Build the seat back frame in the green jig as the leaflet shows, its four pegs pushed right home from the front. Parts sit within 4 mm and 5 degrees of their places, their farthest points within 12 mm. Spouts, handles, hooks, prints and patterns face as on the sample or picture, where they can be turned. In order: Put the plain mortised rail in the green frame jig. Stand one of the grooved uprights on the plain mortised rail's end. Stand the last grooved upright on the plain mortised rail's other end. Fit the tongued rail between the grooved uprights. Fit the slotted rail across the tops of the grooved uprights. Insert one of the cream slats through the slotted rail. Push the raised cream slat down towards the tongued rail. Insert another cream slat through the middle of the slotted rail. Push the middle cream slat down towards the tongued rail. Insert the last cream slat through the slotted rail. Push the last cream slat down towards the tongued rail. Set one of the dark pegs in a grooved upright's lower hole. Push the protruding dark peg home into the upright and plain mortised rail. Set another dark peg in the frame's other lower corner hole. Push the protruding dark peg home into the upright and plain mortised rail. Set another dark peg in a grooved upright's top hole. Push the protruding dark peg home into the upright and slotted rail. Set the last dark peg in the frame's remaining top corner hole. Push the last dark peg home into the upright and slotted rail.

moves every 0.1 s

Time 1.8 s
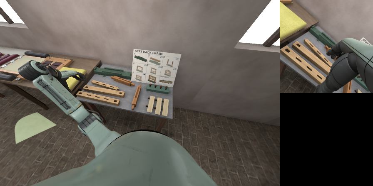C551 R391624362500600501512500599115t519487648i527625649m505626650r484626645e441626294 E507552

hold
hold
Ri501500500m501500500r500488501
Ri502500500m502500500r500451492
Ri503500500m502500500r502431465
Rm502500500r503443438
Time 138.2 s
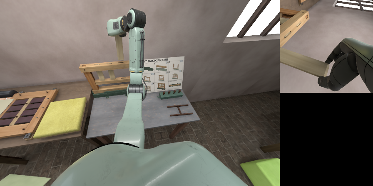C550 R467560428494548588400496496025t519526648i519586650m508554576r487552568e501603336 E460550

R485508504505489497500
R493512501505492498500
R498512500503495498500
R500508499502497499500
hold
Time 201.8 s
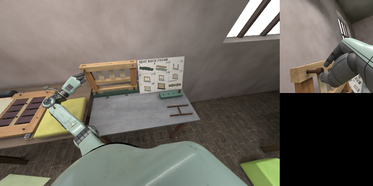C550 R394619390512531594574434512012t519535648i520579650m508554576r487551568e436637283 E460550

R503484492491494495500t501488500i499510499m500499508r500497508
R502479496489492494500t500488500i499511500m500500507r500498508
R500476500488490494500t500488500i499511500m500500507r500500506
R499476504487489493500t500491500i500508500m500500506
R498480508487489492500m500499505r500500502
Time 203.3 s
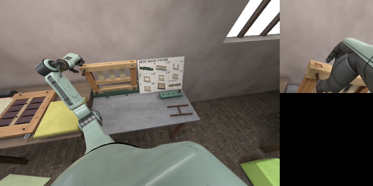C550 R390604401491588546518456588038t519517648i519596650m508552590r487549580e439626300 E460550

R500499512486489494500
R500500512486488494500
R501499512487488494500
R501499511488489495500
R500500509488490495500
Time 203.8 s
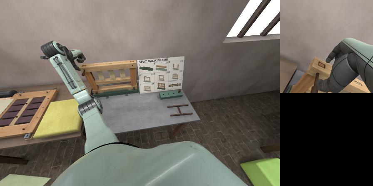C550 R391605407495598521494479598038t519517648i519596650m508552590r487549580e441612312 E460550

R501501508490491496500
R500501507492493497500
R501502505494495497500
R500502503496497498500
hold
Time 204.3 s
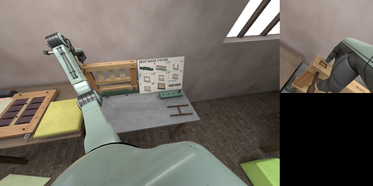C550 R391606409499600508483492598038t519517648i519596650m508552590r487549580e442602319 E460550

hold
hold
Rt500498501i500503500m500500501
Rt500484501i501519497m499506513r500500507
Rt500463495i503538490m497533539r498511532
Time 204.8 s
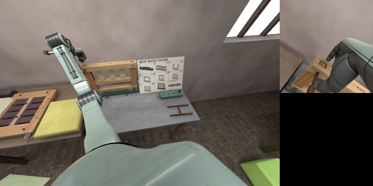C550 R391606409499600508483492598056t519506649i520608648m508556599r487548585e442602319 E460550

Rt500450483i506545484m497570541r496554553
Rt499460480i507536483m498589521r496597536
Rt497477483i505522486r499592506
Rt500492491
Rt501496495m501513494
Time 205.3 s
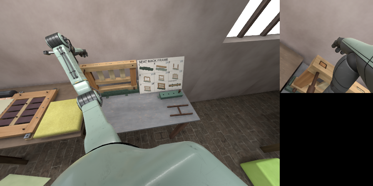C550 R391606409499600508483492598115t518457627i527654627m505649630r483653624e442602319 E460550

R500500500r501505497
Rt501499499
R500501500500499500500t501504503i500496504m500496504r500497503
R500503501t500507507i500493507m500491508r500493507
R500506501t500510510i500490509m500489510r500490509
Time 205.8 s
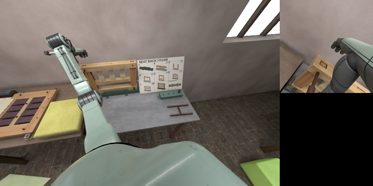C550 R391607409499600508482492598115t519461631i527650632m506649633r484651628e442602319 E460550

R500508500t500511508i500489509m500489509r500489509
R500509500t500511507i500489508m500489508r500489509
R500509501t500509505i500489508m500489508r500489508
R500510501t500506504m500495504r500493505
R500510501t500503502m500496503r500495503
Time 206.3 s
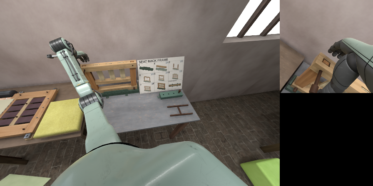C550 R391612410499600508482492598115t519476641i527634644m506635645r484635640e443605318 E460550

R500509501t500502501i500496502m500497501r500497502
R500509500t500504502m500497501
R500508500i500497502m500497501
R499507501t500511503i500490504m500494502
R499506501t500499500i500501500m500501500
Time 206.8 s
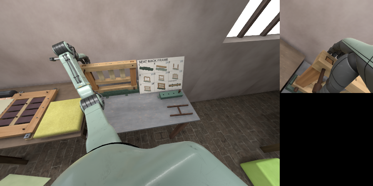C550 R390617410499600508482492598115t519485645i527626648m506628647r484633642e443607317 E460550

R500505500t500503501i500499500m500501500
Rt500496500i500505498m500503500
R500501500m500501500
hold
hold
hold
